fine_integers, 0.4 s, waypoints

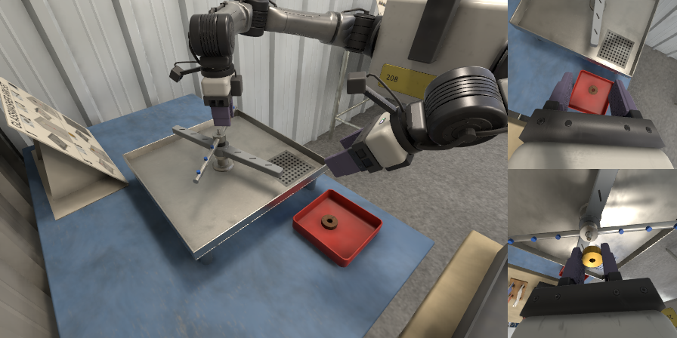R 618 -197 219, -1 0 -100, -71 -71 0, 29. L 553 87 233, 18 -68 -71, -97 -26 0, 60. Camera 895 267 506, -47 -60 -64, -77 63 -3
61792,-19684,21917,-29027,12002,122,2886,55277,8672,23251,20148,-15515,8321,6032

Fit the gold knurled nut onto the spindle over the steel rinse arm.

63091,-20730,20747,-29504,10864,-8,1623,55268,8693,23221,20139,-15509,8319,6032
